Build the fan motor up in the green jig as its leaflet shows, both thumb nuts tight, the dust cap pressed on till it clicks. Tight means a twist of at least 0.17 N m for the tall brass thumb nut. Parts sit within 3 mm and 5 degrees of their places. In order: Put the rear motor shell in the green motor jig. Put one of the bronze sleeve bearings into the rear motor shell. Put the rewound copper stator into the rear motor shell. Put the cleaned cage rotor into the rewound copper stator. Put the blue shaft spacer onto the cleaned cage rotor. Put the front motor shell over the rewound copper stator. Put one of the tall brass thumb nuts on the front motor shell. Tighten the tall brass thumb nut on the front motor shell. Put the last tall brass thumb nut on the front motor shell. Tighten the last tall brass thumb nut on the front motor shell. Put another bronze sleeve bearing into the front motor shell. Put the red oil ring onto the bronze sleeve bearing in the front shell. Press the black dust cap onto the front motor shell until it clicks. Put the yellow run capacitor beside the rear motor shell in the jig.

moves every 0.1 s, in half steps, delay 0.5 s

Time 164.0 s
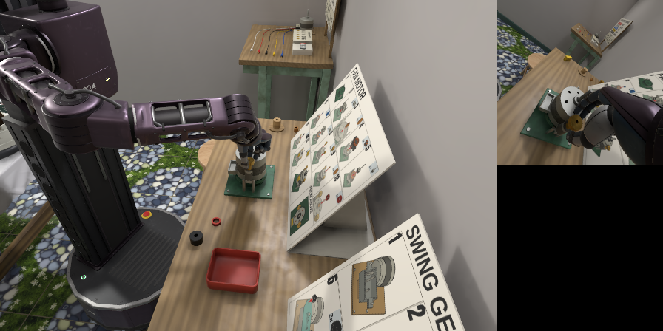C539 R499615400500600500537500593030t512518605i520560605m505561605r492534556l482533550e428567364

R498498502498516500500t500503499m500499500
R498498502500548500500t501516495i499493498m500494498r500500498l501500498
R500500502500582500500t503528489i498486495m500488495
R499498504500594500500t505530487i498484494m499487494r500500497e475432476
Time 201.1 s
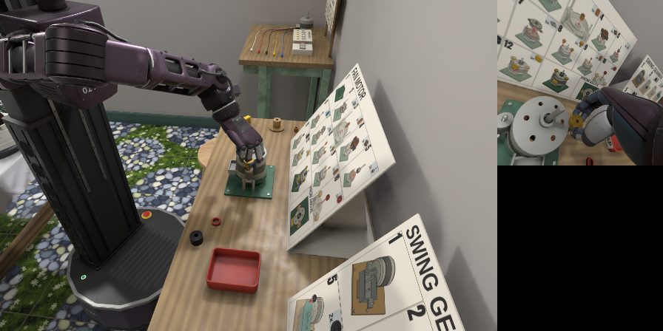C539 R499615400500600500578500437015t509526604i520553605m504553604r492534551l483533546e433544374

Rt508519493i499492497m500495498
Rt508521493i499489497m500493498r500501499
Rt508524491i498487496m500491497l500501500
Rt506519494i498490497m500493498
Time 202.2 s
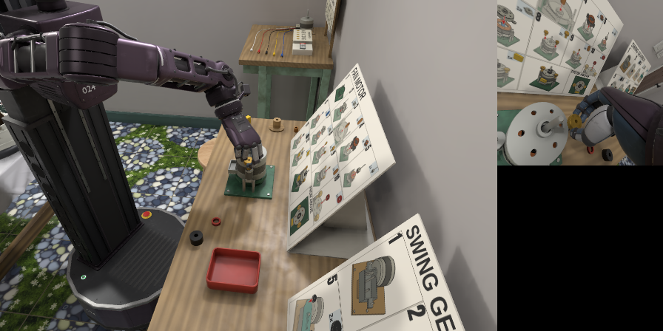C539 R499615400500600500564500423016t509524604i520554605m505551604r492535547l482535543e436545378

R500498502500478498500t502499500m500502501l501499504
Rt502498500i500502500m501503501r500499505
Rt502499501
Rr500500503
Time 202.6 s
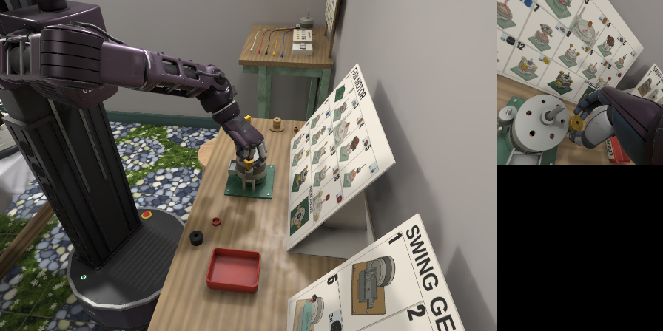C539 R499615400500600499590500457025t509520604i520558605m505557604r492534548l482534543e431544370

Rt501500500r500500502l500500501
Ri500501501l500500501
R497500503r500500502l500500501
Rl500500501e500494502
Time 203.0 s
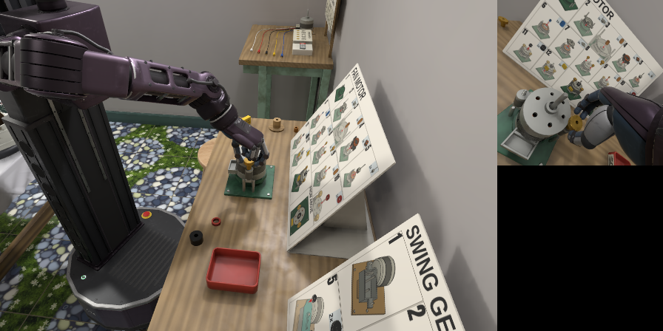C539 R499615400501600499598499482028t511519604i520559605m505559605r492534551l482533546e427545366

Rl500500501
Rl500500502
hold
Ri500497499m500499500
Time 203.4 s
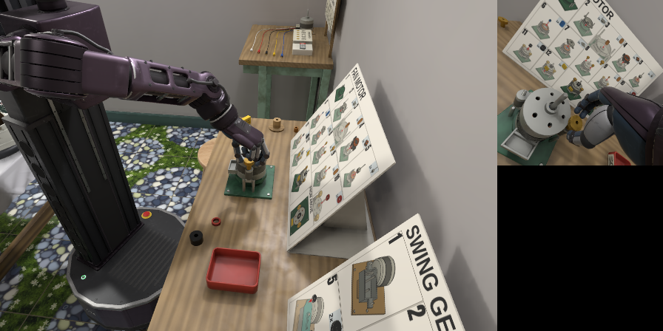C539 R499615400501600500598499481029t512519604i520561605m506560605r492533555l482533548e427545366

Rt500504500i500493499m500496500
Ri500494500
Rt500504500m500496500
Rt500504500i500498500m500496500
R498500502500510500500t501506499i499497499m500497499r500500499
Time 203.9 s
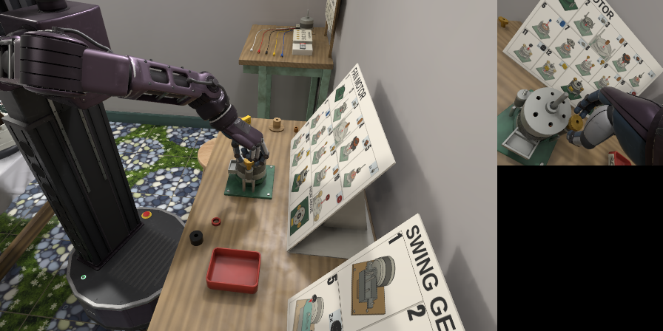C539 R499615400501600500598499481030t512518604i520561606m506560605r492534556l482533550e427544366

R498500502500524500500t502516495i498492497m499494497r500500498l500500498
R498500502500534500500t503524491i498488496m499490495r500500497
R498498500500538500500i498488496m499489495l501500498
R498498500500540500500t504524491i498486496m500488496r500500498l501500498e517494524
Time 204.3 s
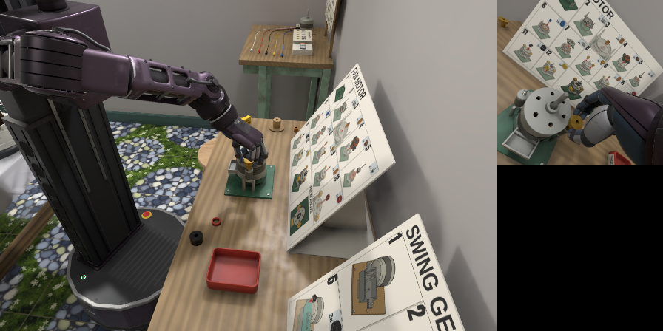C539 R499615400501600500598499481022t512522604i520555605m506556605r492534556l482533550e427544366

R498498500500540500500t504524490i497486495m500488495r500500498
R498498500498540500500t506526489i497485495r499500498l500500498
R498498500500540500500t507525490i497487495m500489495r499500498l500500498
R498498500500542500500t508520493i498490497m500491497r500500498
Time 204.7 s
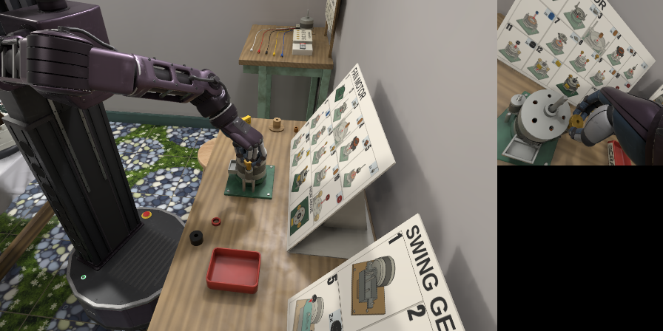C539 R499616400500600500594500465017t512525604i520554605m505555604r492534553l482533548e429544367

R498498500500542500500t508516495i498492497m500493497r500500498l500500498
R496498501498532502500t508512497i498494498m499495498r500501498
Rt508508498i498495498m500498499l500501498
R499498504500504500500t508505499i499496499m500499500r500501499
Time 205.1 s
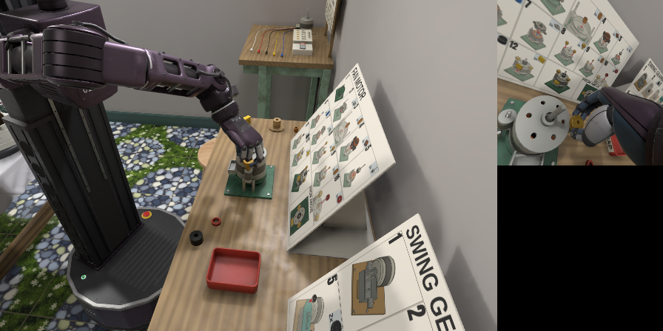C539 R499615400501600500581499441015t509525604i520552605m505554604r492533551l482533546e432544372

Rt507505499m500500501r500501499
Rt507509497i499493498m500498499l500501500
Rt506515496i498490497m500495498r500501499
hold
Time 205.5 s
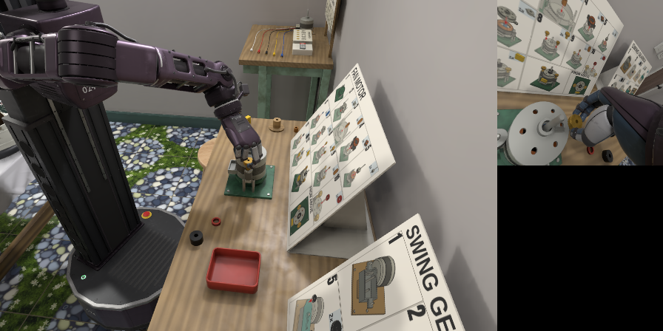C539 R498615400500600499564500423016t509525604i520554605m505553604r492534549l482533544e435545377

Rt507518494i498488496m499493497r500501499
Rt505513496i499492497m499495498
R501498504t501504499i500498499m500499499
R503498505500494500500t500498500i500501500m501502500r500499500
R503498505500466500500t500496500i500504500m501504500e487492483
R501500504500440500500t501495500i500505500m500505500
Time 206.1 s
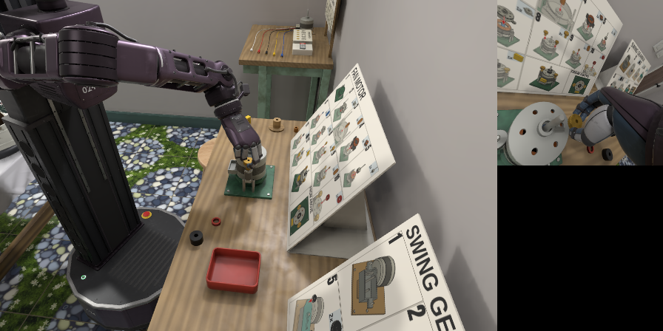C539 R498615400500600500564500423016t511525604i520554605m505553604r492535547l482535543e435545377

R498500502500426500500
R498500500500430500500t501499500m500502500e469500456
R498498502500454500500t501499500i500501500m500502500r500500503l500499503
Rm500502501r500499503
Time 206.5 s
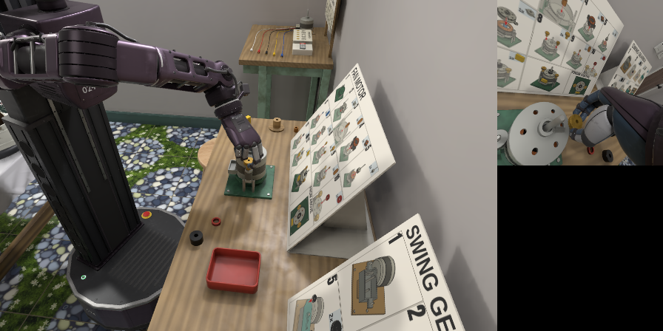C539 R499615400500600500566500425019t510523604i520555605m505555604r492535547l482535543e435545377

R499498504r500499506l501498503
Rt501499501l501499503
Rt501500500i500499500m500499500l500499504
Rt501504500i500495500m500495500r500500503l500500503
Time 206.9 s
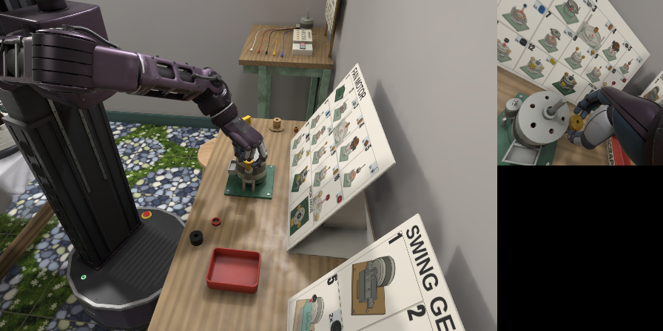C539 R499615400500600500591500460027t511519604i520560605m505559604r492535547l482535543e430544369

Rt500505500
R500500502500502500500i499495500m500495500
Rt500503500m500497500
R500498502498510500500t501508498i499496499m500496499
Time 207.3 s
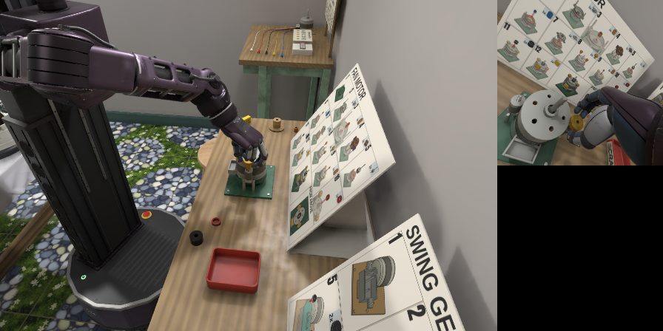C539 R499615400500600500594500467030t512518604i520560605m505561605r492534553l482533548e429544368

R498498502498524500500t502520493i499491497m500491496r500500498l500500498
R498498502500534500500t503526489i498487495m499488494l501500498
R498498500500538500500t503524491i498488496r500500497
R498498500500538500500i498488496m499487495l501500498
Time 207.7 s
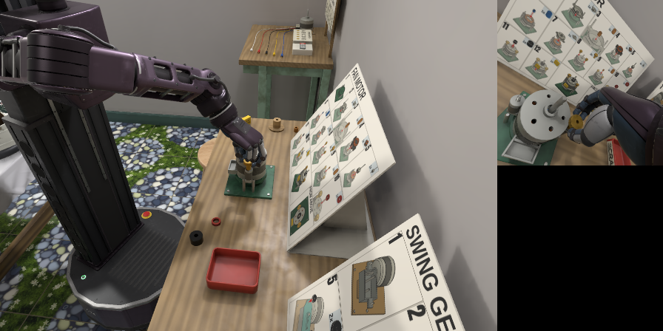C539 R499615400500600500594500466021t512522604i520555605m505556605r492534555l482533550e429544368

R498498500500538500500i498487496r500500498e517496526
R496498499498538500500t506524491r500500498l500500498
R496498499498540500500t507523491i497489496m500489495r500500498l500500498
R496498499500530500500t508518494i497492497m501492497r500500498
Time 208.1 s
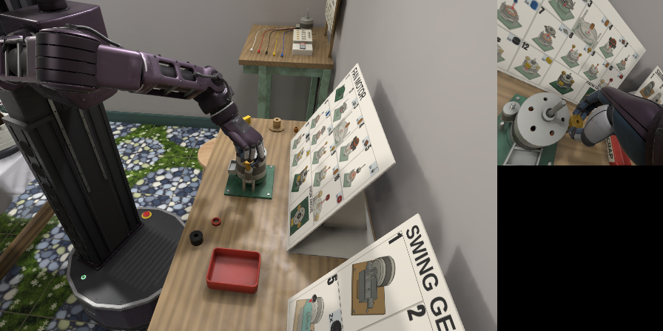C539 R499615400500600500587500451016t512525604i520554605m505554605r492534554l482533548e430544370

R496498499500516500500t508513496i498494498m501494498r500500498l500500498
Rt508509498i498495499m500496499r499500498
Rt506507498i499495499m500498499l500501499
Rt505505499i499496499m500499500r500501499l500501499
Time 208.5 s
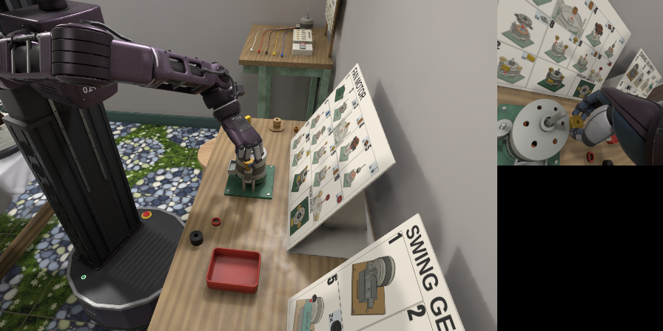C539 R499615400500600500571500430015t509525604i521553605m504553605r492534551l483533546e434544375

Rt504504499m500501500
Rt505507498i499494498m500499499r500502500l500501500
R501500504t503506499i499495499r500501500
Rt501502500i500499500m500499500r500499500
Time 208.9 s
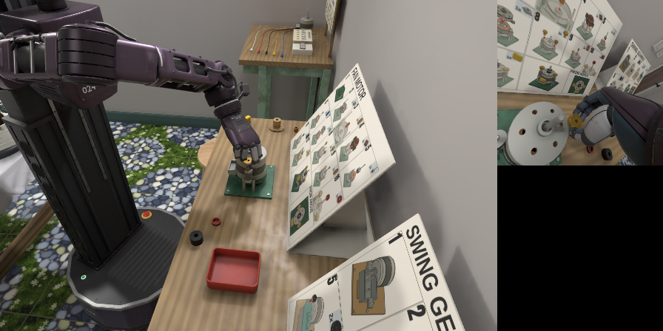C539 R498615400500600500563500423017t512524604i520555606m505553605r492533549l482534544e435545377

R503500505500490500500t500499500i500502500m500501500r500499500l500499500
R503500505500456500500t501497500i500504500m500504501
R501500504500422500500t501495500i500506500m500507500e466492451
R498498502500406500500t502495500m500507500r500500503l500500501
R496498501500410500500t501497500l501499504
R498498502500442498500m500501500
Rr500501503
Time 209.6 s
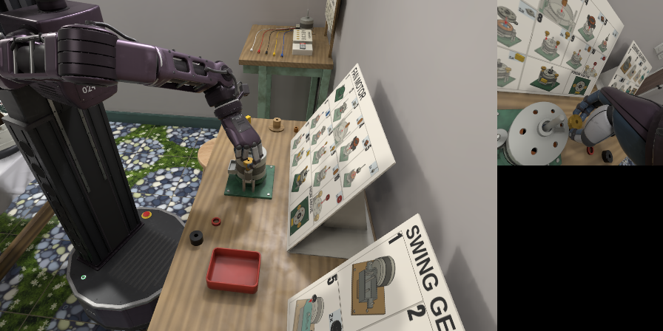C539 R499615400500600500568500426020t510523604i520556605m505554605r492534548l482534544e435545377

R501498504500496500500r500500503
Rl500500502
hold
R498500502i500498500r500500502l500500502
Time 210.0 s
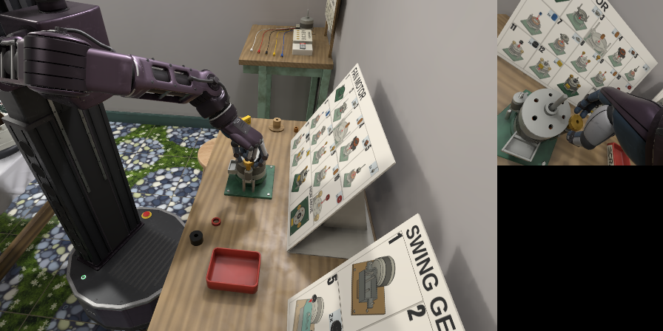C539 R499615400500600499597500477031t512518604i520561606m505561605r492534551l482533546e428544367

Rt500504501i500494500m500496501
hold
Rt500505500i500495500m500495500
R499498504500502500500t500503499m500499499
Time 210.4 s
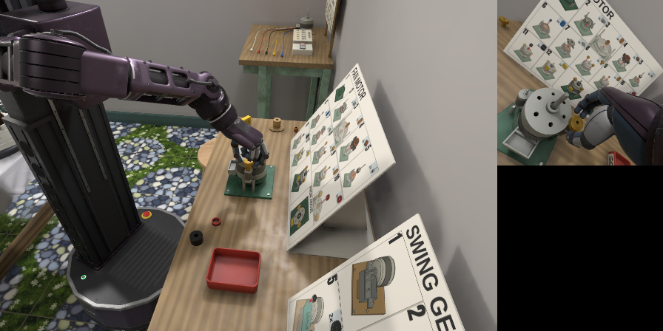C539 R499615400500600499598500482031t512518604i520561606m505560605r492534554l482533549e427545365

R500498502500512500500t501514496i499492498m500493497r500500499l500500499
R500498502500524500500t503526490i498486495m500488495r500500497l500500498e511494515
R500498502500534500500t504533485i497482493m499485494
R498498502500538500500t505531486i497484493l501500498
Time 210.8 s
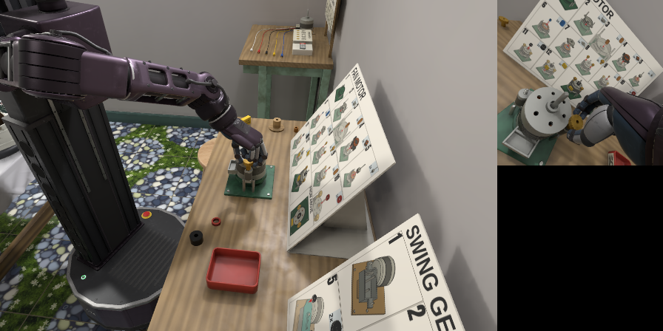C539 R499615400500600500598500482023t512521605i520556606m505557606r492534556l482533550e427545365

R498498500498538500500t506523492i498488496m499490497r500500498l501501498
R498498500498538500500t508519494i498490497m500491497r499500498
R498498500500540500500t509518494i498491497m500492497r499500498l500500498
R498498502500540500500t509514496i497493498m501494498r500500498l500500498e518496529
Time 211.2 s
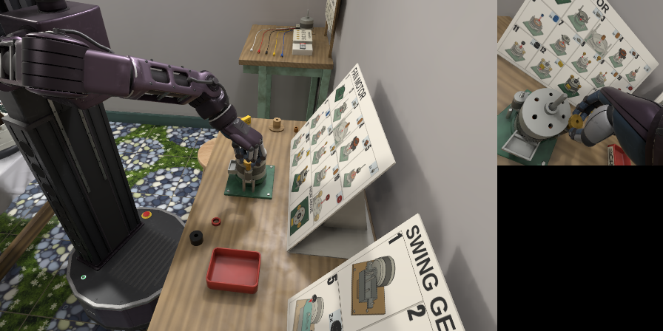C539 R499615400500600500596500471016t511524604i521553605m506553604r492534554l482533549e428545366

R498498502500542500500t509510497i497494498m501497498r500500498
R498498502500542500500t507507499i498495499m500498499r500501498l500500498
R498500502500532500500t505505499i498496499m500498499l500501499
R498500502t505506499i498494498
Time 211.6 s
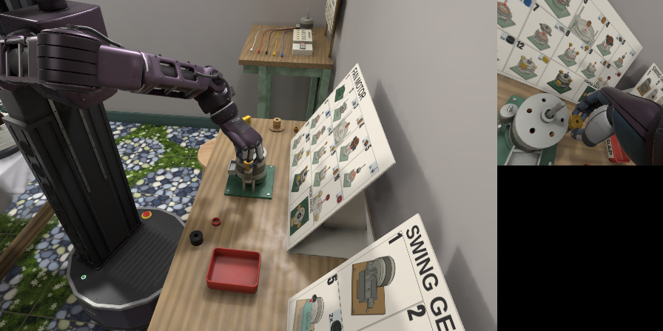C539 R499615400500600500586499450015t508525604i521552605m504553605r492534552l483533547e431544370

Rt505508498i499493498m500498499r500501499
Rt505510498l500501499
Rt505513496i499491497m500496498r500501499
Rt506514496i498490497r500501499
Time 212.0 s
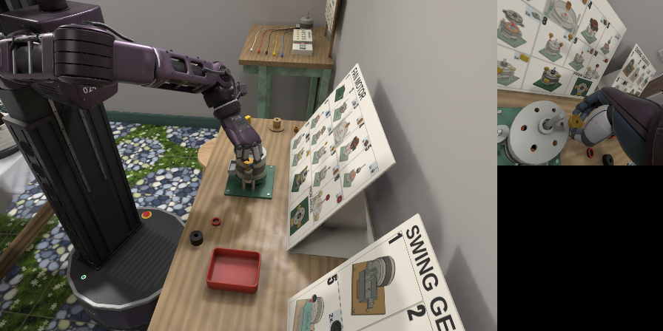C539 R498615400500600500566500425017t511524604i520554606m505553604r492534549l482533544e434544375

Rt505512497i498491497m500497499
Rt504506499i499495499m500499500
R501498504t501502500i500498500
R503500505500494500500t500499500i500501500m500501500
R503500505500468500500t500497500i500503500m500503500r500499500
R501500504500440500500t501495500i500505500m500505500e475492464
R499498504498426500500
R498498502498430500500t501498500
R498498502500456500500i500502499m500502500r500498502l500499503
